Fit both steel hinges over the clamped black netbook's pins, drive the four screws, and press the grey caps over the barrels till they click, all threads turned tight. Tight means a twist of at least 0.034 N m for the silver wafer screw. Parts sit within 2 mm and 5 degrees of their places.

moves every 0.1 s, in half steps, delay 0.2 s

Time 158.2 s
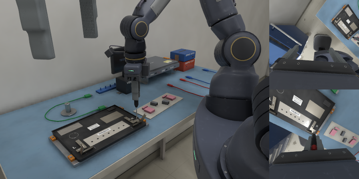C524 R500579411500600500511500599015e549468443 L480513316500600500521500598110e551461285

R502504499500472500500
R503506501500496500500
R503504501500530500500
R503502501500564500500
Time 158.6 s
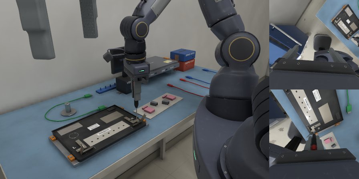C524 R500580411500600500465500594015e548469444 L480513316500600500521500598110e551461285

R503502501500594500500
R503502501502612499500
R502502499502622499500
R503502501503624501500
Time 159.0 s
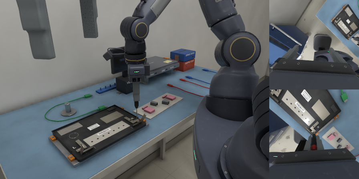C524 R500580411501600499504501600015e548468443 L480513316500600500521500598110e551461285

R503502501501622502500
R503502501500624500500
R501502502500626500500
R503502501502624499500
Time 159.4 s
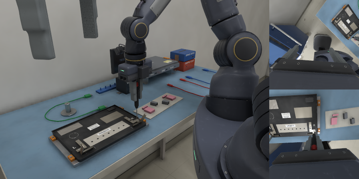C524 R500580411500600500579500562015e549466438 L480513316500600500521500598110e551461285

R503502501503622501500e498490464
R503502501503622501500
R503502501500622500500
R501502502500626500500
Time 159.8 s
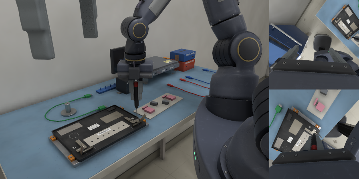C524 R500580411500600500597500477015e549464432 L480513316500600500521500598110e551461285

R503502501500624500500
R503502501502622499500
R503502501503624501500e500494456
R503502501500624500500
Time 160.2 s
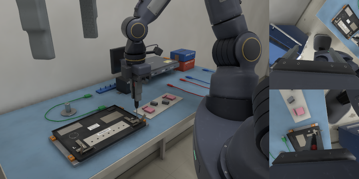C524 R500580411501600500545499411015e549462426 L480513316500600500521500598110e551461285

R503502501500624500500
R503502501500624500500
R503502501503624501500
R503504501502624499500
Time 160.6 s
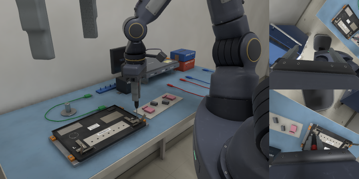C524 R500580411501600499459500409015e550461418 L480513316500600500521500598110e551461285

R503504501500624500500e496504440
R503502501500624500500
R502504499503624501500
R502504499503624501500
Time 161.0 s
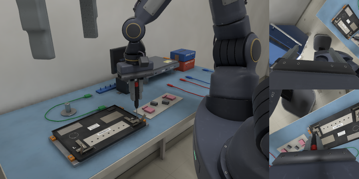C524 R500580411501600499404501473015e550461408 L480513316500600500521500598110e551461285

R503504501503624501500
R503504501500624500500
R503504501500618500500
R503504501501608502500
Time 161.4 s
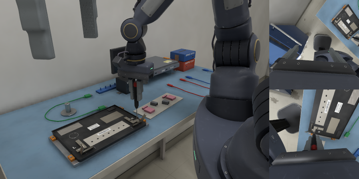C524 R500580411501600500419500558015e549463395 L480513316500600500521500598110e551461285

R502504499503578501500
R502504499502548499500
R501504502500524500500
hold
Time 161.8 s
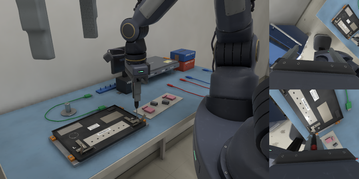C524 R500580411500600500477500597015e548467383 L480513316500600500521500598110e551461285

hold
hold
R503498501
R503494501501498502500
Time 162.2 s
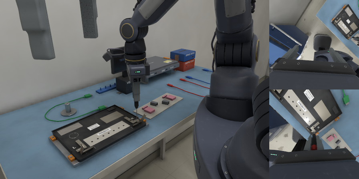C524 R500580411501600500487500599015e548468382 L480513316500600500521500598110e551461285

R503494501500482500500
R503496501500462500500
R501498502500428500500
R503498501498400501500
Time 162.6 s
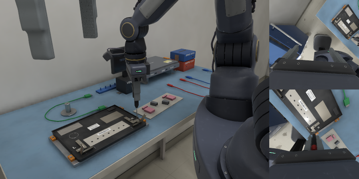C524 R500580411501600500479500598015e549467382 L480513316500600500521500598110e551461285

R501498502498384501500
R503498501500380500500
R503498501500378500500
R503498501500380500500
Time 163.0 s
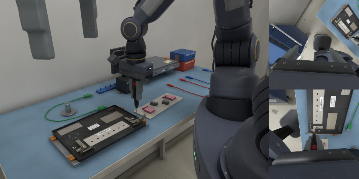C524 R500579411500600500419500559015e550463393 L480513316500600500521500598110e551461285

R501500502500382500500
R502500499499378498500
R502498499499380498500
R503498501498380501500
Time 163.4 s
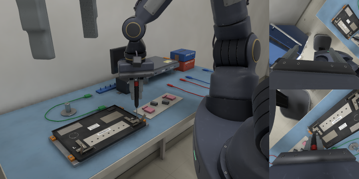C524 R500579411500600500403500475015e551461405 L480513316500600500521500598110e551461285

R503498501498378501500
R503500501500380500500
R501500502500382500500
R503498501500382500500
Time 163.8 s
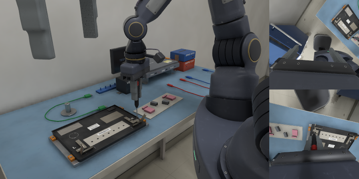C524 R500579411500600500458500409015e551461416 L480513316500600500521500598110e551461285

R503498501500378500500
R502498499500378500500
R502500499500380500500
R503500501500382500500
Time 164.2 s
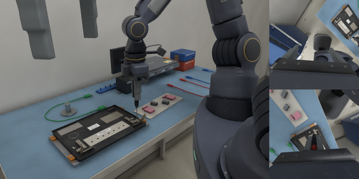C524 R500579411500600500543500410015e550462424 L480513316500600500521500598110e551461285

R503500501500380500500
R503498501499380498500
R502498499499380498500e496506521
R500498500498380501500
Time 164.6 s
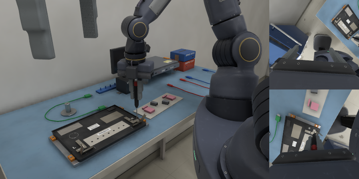C524 R500579411500600500597500475015e550464431 L480513316500600500521500598110e551461285

R503500501498380501500
R503500501500380500500
R503498501500380500500
R500498500498380501500
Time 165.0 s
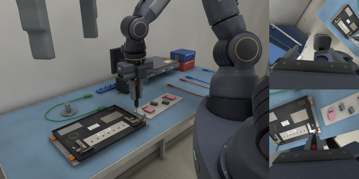C524 R500579411501600500581500558015e549465436 L480513316500600500521500598110e551461285

R503498501498380501500
R503500501500384500500
R502500499500412500500
R502502499500440500500
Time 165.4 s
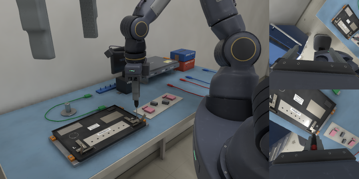C524 R500579411500600500508500600015e549467442 L480513316500600500521500598110e551461285

R502504499500472500500
R503506501500496500500
R502504499500532500500
R503502501500564500500
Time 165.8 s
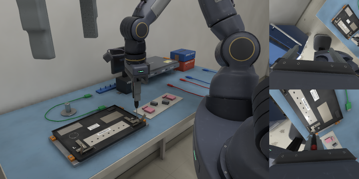C524 R500580411501600500471500596015e548469444 L480513316500600500521500598110e551461285

R503502501500592500500
R503502501500610500500e501488469
R503502501503622501500
R502502499503624501500
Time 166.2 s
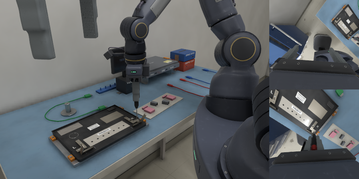C524 R500580411501600500520500598015e548468442 L480513316500600500521500598110e551461285

R503502501500624500500
R501502502500626500500
R503502501500624500500
R503502501503626501500
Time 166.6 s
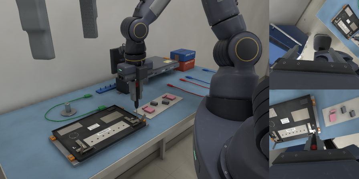C524 R500580411501600500588500548015e548465436 L480513316500600500521500598110e551461285

R503502501501626502500
R503502501500626500500
R501502502500624500500
R503502501502622499500
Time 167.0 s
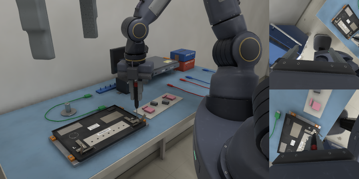C524 R500580411500600500592500461015e549464431 L480513316500600500521500598110e551461285

R503502501502624499500e498494457
R503502501500622500500
R503502501501626502500
R503502501503626501500
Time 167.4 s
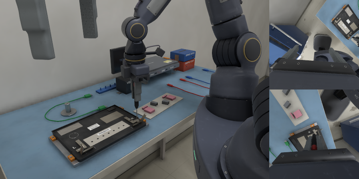C524 R500580411501600500530499405015e549462424 L480513316500600500521500598110e551461285

R503502501502624499500
R501502502500624500500
R503502501500622500500
R503502501501626502500
